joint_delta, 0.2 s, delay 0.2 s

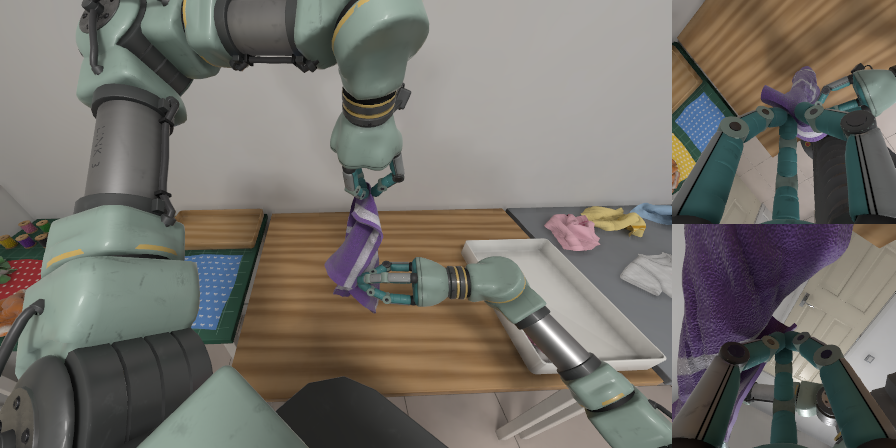R joints 57 9 -66 87 -75 66 6, 384 198 1036, -46 87 -18, -89 -46 1, 0, tips 0 -6 147, 5 4 149, -6 3 149. L joints 135 46 -101 124 -114 119 -28, 413 240 1220, 32 18 -93, 49 -87 0, 5, tips 0 20 146, 5 -2 146, -4 3 147. Torso joints 397. Base. Head 37 39. Camera 94 54 1443, 62 47 -63, 61 -80 0

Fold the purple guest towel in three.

R500500500500500500500528t500520488i473483478m528484478 L500500500500500500500510t500485493i480510484m524508482 B500500500 E500500
